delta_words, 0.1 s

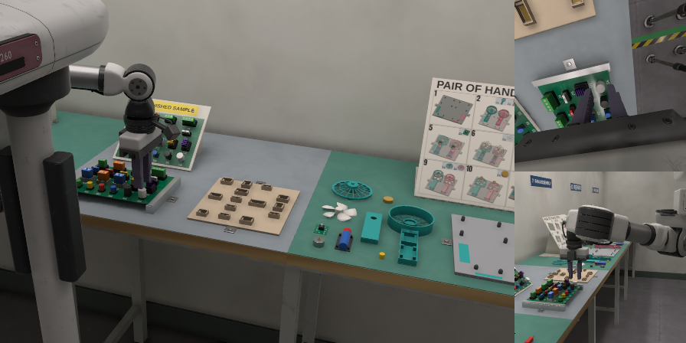R -230 559 1156, -1 100 0, -28 0 -96, 26. Camera 1427, 2 41 91, 100 -5 0

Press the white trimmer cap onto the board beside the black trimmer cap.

R right 3 up 35 away 2 tipaway 0 open 40
